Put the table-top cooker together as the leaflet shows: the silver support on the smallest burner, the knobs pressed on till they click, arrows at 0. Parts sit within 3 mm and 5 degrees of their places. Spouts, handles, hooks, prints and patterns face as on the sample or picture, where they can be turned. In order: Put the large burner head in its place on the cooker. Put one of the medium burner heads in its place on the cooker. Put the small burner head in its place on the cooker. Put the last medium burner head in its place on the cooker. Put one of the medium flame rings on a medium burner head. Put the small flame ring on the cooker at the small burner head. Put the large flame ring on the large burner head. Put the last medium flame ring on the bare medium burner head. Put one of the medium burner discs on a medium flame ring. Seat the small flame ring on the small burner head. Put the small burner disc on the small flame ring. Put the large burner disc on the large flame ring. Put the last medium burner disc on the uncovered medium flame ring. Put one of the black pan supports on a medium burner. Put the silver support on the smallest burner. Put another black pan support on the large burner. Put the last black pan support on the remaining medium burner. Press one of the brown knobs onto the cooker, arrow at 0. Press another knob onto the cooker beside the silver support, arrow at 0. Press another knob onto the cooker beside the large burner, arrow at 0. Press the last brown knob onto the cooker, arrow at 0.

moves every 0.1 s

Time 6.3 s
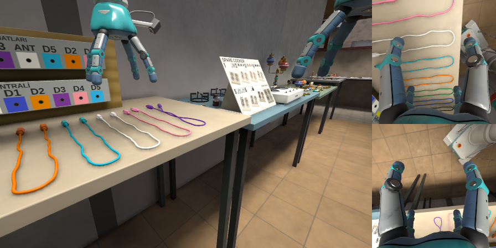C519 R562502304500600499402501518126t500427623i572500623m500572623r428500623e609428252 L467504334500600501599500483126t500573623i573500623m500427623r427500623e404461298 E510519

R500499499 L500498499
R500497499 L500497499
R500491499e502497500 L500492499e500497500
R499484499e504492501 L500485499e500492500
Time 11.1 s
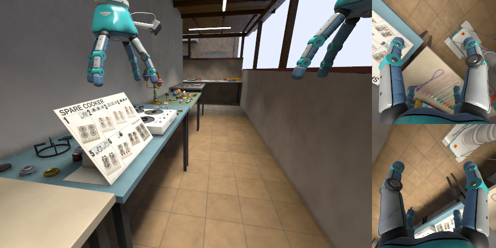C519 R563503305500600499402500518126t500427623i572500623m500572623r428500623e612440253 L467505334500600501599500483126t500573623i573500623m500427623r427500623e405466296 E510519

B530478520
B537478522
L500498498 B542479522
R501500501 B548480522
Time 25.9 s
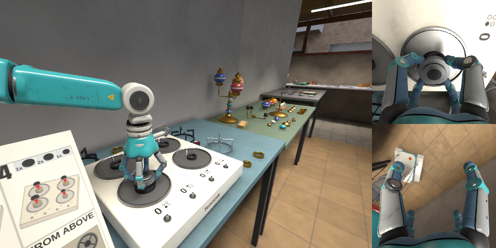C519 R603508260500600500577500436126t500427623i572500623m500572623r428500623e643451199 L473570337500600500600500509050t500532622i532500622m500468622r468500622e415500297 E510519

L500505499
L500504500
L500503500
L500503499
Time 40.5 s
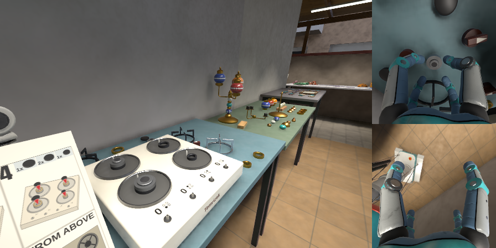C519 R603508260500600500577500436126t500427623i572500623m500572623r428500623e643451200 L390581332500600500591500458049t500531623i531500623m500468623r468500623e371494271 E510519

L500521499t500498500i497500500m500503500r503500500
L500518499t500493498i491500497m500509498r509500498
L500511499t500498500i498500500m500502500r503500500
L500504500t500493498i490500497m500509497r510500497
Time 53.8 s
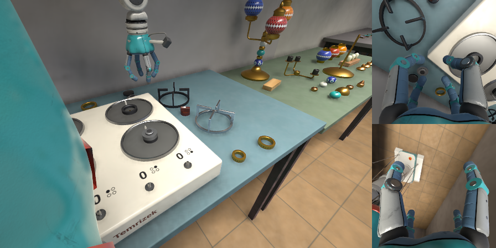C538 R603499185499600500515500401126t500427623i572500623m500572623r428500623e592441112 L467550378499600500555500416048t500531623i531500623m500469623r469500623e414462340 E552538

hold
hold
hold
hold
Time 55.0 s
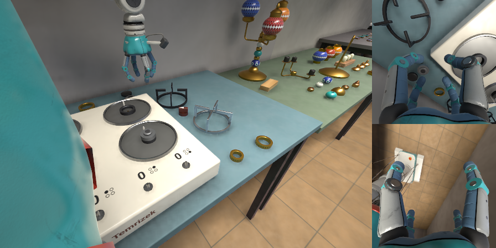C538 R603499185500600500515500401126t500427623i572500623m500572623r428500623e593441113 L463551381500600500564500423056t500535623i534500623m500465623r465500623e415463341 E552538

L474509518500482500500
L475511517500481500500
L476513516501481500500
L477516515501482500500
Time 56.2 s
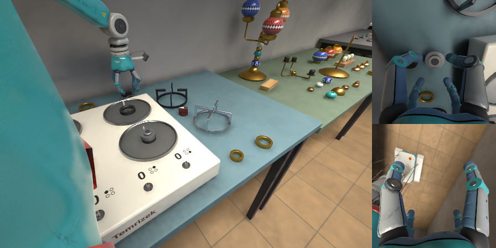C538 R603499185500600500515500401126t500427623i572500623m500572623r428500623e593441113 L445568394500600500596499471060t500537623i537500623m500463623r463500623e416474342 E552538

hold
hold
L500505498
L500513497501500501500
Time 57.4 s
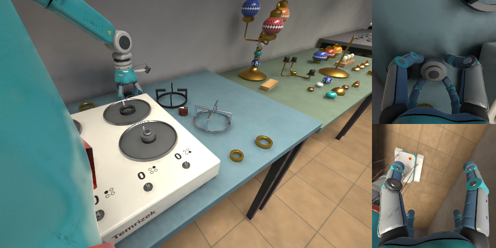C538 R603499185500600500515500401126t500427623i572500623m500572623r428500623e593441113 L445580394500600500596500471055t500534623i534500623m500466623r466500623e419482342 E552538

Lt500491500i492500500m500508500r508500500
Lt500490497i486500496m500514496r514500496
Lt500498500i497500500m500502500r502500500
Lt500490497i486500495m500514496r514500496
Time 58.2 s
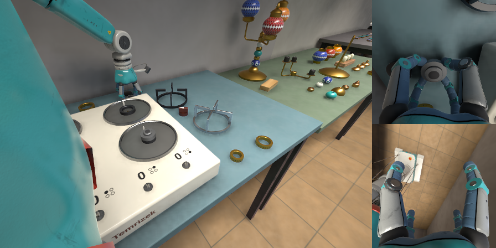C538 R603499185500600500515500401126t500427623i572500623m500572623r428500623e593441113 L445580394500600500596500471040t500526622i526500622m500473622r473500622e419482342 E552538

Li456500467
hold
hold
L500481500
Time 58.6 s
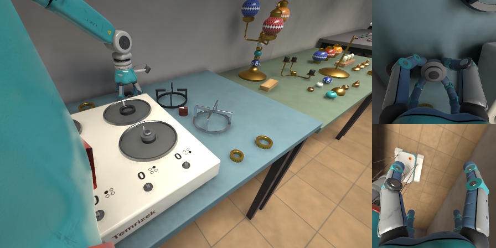C538 R603499185500600500515500401126t500427623i572500623m500572623r428500623e593441113 L445579393500600500596500471040t500526622i526500622m500473622r473500622e419482342 E552538

L500463499
L501451495500499500500
L503449488500498500500
L507458475500497500500
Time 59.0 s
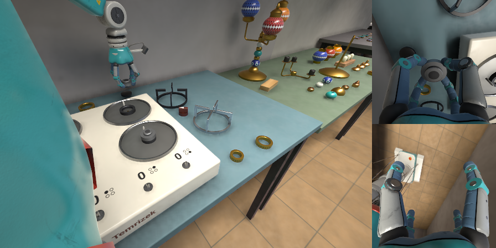C538 R603499185500600500515500401126t500427623i572500623m500572623r428500623e593441113 L446559390500600501596501473040t500526622i526500622m500473622r473500622e413468340 E552538

L511471460500497500500
L513482451499498500500
L514490448499498499500
L514496447500497499500
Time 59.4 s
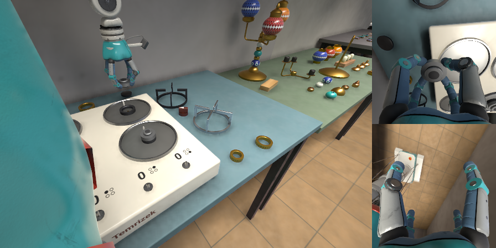C538 R603499185500600500515500401126t500427623i572500623m500572623r428500623e593441113 L452552369500600501597500477040t500526622i526500622m500473622r473500622e408454335 E552538

L513499448
L512506455499498500500
L510511466499498500500
L505509481
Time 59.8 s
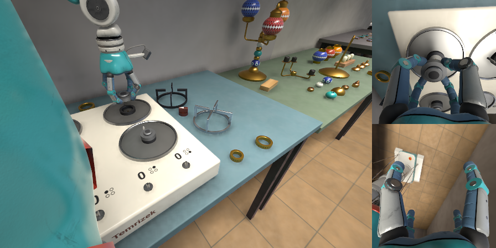C538 R603499185500600500515500401126t500427623i572500623m500572623r428500623e593441113 L457556351500600500598500479040t500526622i526500622m500473622r473500622e407452334 E552538

hold
hold
hold
L500506501
L501513501
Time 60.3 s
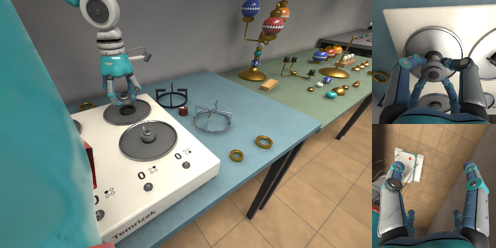C538 R603499185500600500515500401126t500427623i572500623m500572623r428500623e593441113 L457557351500600500598500479040t500526622i526500622m500473622r473500622e407454335 E552538

L500512500
L499508500
L499505500
L500504500
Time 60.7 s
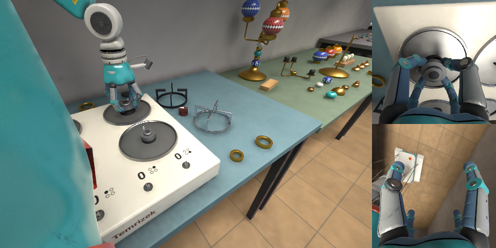C538 R603499185500600500515500401126t500427623i572500623m500572623r428500623e593441113 L457562351500600500598500480040t500526622i526500622m500473622r473500622e408458336 E552538

L500504500
L500504499
hold
L499499500
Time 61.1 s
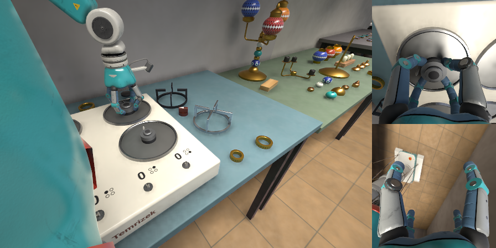C538 R603499185500600500515500401126t500427623i572500623m500572623r428500623e593441113 L457564351500600500598500479040t500526622i526500622m500473622r473500622e408459337 E552538

hold
hold
Lt500474486i464500478m500536478r536500478
Lt500491496i486500495m500514495r514500495
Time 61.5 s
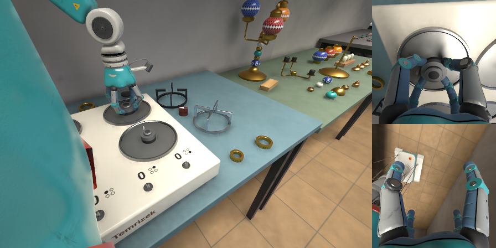C538 R603499185500600500515500401126t500427623i572500623m500572623r428500623e593441113 L457564351500600500598500479040t500526622i526500622m500473622r473500622e408459336 E552538

Lt500501500i501500500m500499500r499500500
L500500499t500502500i502500500m500498500r498500500
Lt500503500i502500500m500497500r498500500
Lr498500500
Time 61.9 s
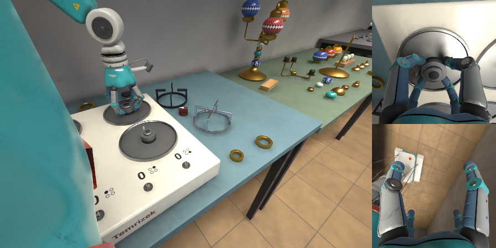C538 R603499185500600500515500401126t500427623i572500623m500572623r428500623e593441113 L457564351500600500598500479046t500529622i529500623m500470622r470500623e408459337 E552538

Li501500500r499500500
hold
L500496500t500504500i505500500m500496500r496500500
L500483500t500505500i506500500r495500500
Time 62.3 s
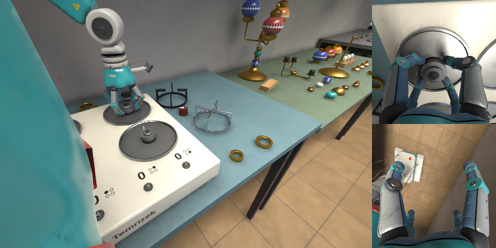C538 R603499185500600500515500401126t500427623i572500623m500572623r428500623e593441113 L457564351500600500598500480050t500531622i531500623m500468623r469500623e408459336 E552538

L503470500m500496500r495500500
L519471496t500503500i503500500m500497500
L537480493t500502501
L547492492e519524516
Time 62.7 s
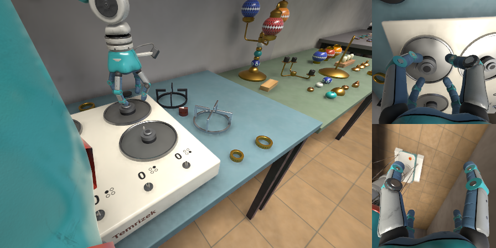C538 R603499185500600500515500401126t500427623i572500623m500572623r428500623e593441113 L465553350500600500598500479059t500536623i536500623m500464623r464500623e409456337 E552538

L550500491i501500500r499500500
L551503490
L550504490m500499501
L550504490
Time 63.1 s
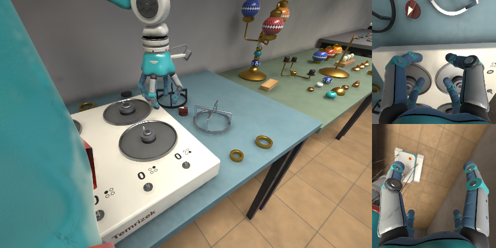C538 R603499185500600500515500401126t500427623i572500623m500572623r428500623e593441113 L488554346500600500598500480060t500537623i537500623m500463623r463500623e422471344 E552538

L550505490
L550505490
L549505490
L549504490
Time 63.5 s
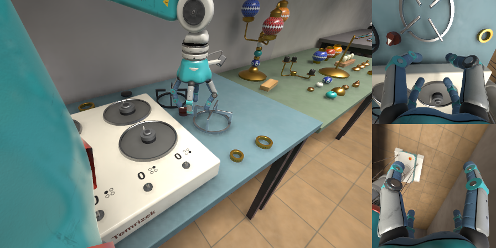C538 R603499185500600500515500401126t500427623i572500623m500572623r428500623e593441113 L510557341500600500598500480061t500537623i537500623m500463623r463500623e441484348 E552538

L550504490
L550504490
L550504490
L549504490
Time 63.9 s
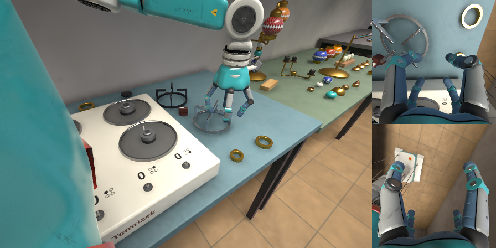C538 R603499185500600500515500401126t500427623i572500623m500572623r428500623e593441113 L532559337500600500598500480061t500537623i537500623m500463623r463500623e462492346 E552538

L549505490
L549508490
L546512490
L534519492
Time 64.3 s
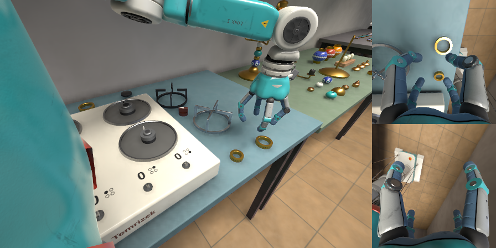C538 R603499185500600500515500401126t500427623i572500623m500572623r428500623e593441113 L554563333500600500598500480061t500537623i537500623m500463623r463500623e483496338 E552538

L522522495
L510515498
hold
hold
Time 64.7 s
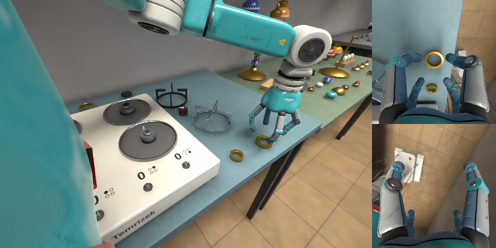C538 R603499185500600500515500401126t500427623i572500623m500572623r428500623e593441113 L560570331500600500598500480061t500537623i537500623m500463623r463500623e490499333 E552538

hold
L500505500
L501513500
L500518499
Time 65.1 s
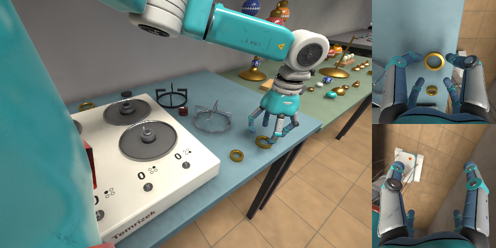C538 R603499185500600500515500401126t500427623i572500623m500572623r428500623e593441113 L560573332500600500598500480061t500537623i537500623m500463623r463500623e491500332 E552538

L499519500t500497500i497500501m500503500r503500501
L499516500t500493498i491500498m500510497r509500498
L500510500t500498500i498500500m500503500r502500500
L500505499
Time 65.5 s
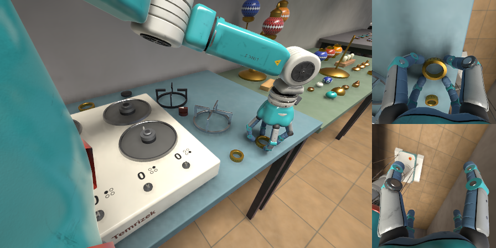C538 R603499185500600500515500401126t500427623i572500623m500572623r428500623e593441113 L560580332500600500598500480050t500532622i531500622m500469622r469500622e492504329 E552538

hold
hold
L499499500t500492500i492500500m500505500r508500500
Lt500489500i490500500r510500500
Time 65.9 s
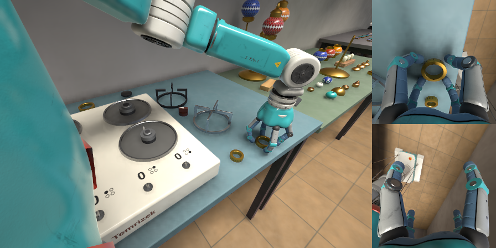C538 R603499185500600500515500401126t500427623i572500623m500572623r428500623e593441113 L560581332500600500598500480051t500532623i532500623m500468623r467500623e492504329 E552538

Lt500495500i496500500m500505500r507500500
Lt500498500m500505500r499500500
Lt500492497i489500497m500511497r511500497
Lt500478490i470500485m500529486r530500485
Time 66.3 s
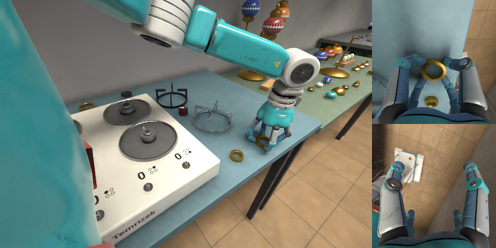C538 R603499185500600500515500401126t500427623i572500623m500572623r428500623e593441113 L560581332500600500598500480042t500527624i528500623m500471623r472500623e492504329 E552538

Lt500467480i457500470m500542471r543500470
Lt500466478i456500466m500544467r544500466
Lt500468479i457500468m500543469r543500468
Li458500469m500542470r542500469
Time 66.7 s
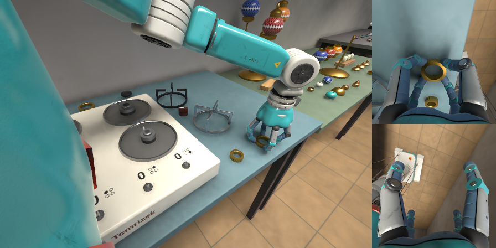C538 R603499185500600500515500401126t500427623i572500623m500572623r428500623e593441113 L560581332500600500598500480039t500525622i526500622m500473622r474500622e492504329 E552538

Lt500469480
hold
hold
L500482500t500468480i458500468m500543469r543500468
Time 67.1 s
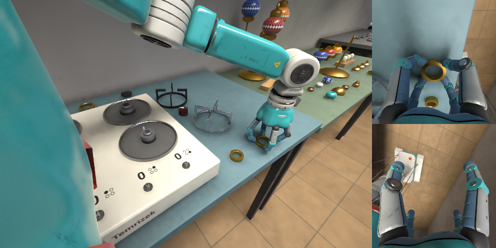C538 R603499185500600500515500401126t500427623i572500623m500572623r428500623e593441113 L560581332500600500598500480039t500525622i526500622m500473622r474500622e492504329 E552538

L498466500
L489458502
L477459504
L464468507
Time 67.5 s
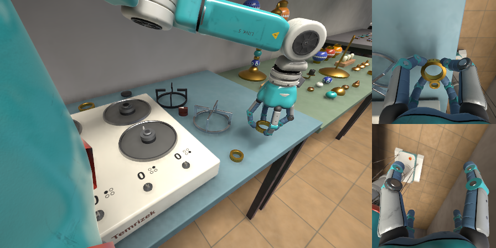C538 R603499185500600500515500401126t500427623i572500623m500572623r428500623e593441113 L555565333500600500598500480039t500525622i526500622m500473622r474500622e485496337 E552538

L454479508
L450487509
L449491509
L449492509
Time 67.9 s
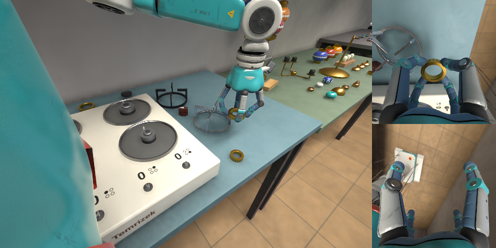C538 R603499185500600500515500401126t500427623i572500623m500572623r428500623e593441113 L534559337500600500598500480039t500525622i526500622m500473622r474500622e464491346 E552538

L449493509
L449493509
L449493509
L449493510
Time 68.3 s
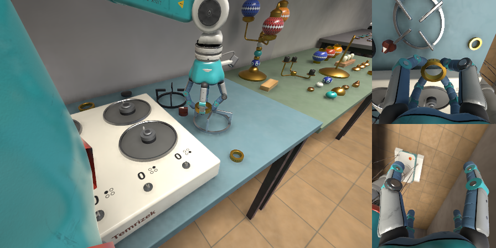C538 R603499185500600500515500401126t500427623i572500623m500572623r428500623e593441113 L512556341500600500598500480039t500525622i526500622m500473622r474500622e442484348 E552538

L449494510
L449494509
L449494509
L449494510
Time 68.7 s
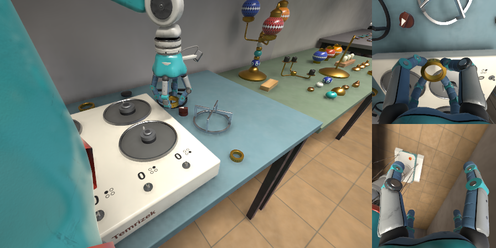C538 R603499185500600500515500401126t500427623i572500623m500572623r428500623e593441113 L489554345500600500598500480039t500525622i526500622m500473622r474500622e423472345 E552538

L449495510
L449497510
L450498509
L455499508
